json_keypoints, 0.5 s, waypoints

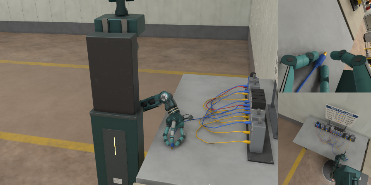R -65 -261 25, -83 -3 -56, -32 85 42, 29, tips 0 -23 153, 20 12 152, -20 12 153. Base. Camera -1352 -496 874, 87 27 -40, 28 -96 -4
{"arm": {"points": [34.2, -257.2, 91.7, -57.6, -282.3, 14.6, -73.1, -240.3, 35.1], "thumb": [0.0, -22.6, 152.5], "index": [19.9, 11.5, 152.5], "middle": [-20.1, 11.6, 152.7]}, "base": [0.0, 0.0, 0.000]}

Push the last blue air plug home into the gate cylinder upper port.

{"arm": {"points": [33.9, -256.9, 83.4, -60.3, -275.6, 9.6, -70.9, -247.2, 23.4], "thumb": [0.0, -15.6, 152.2], "index": [13.2, 7.4, 152.5], "middle": [-13.3, 7.8, 152.4]}}
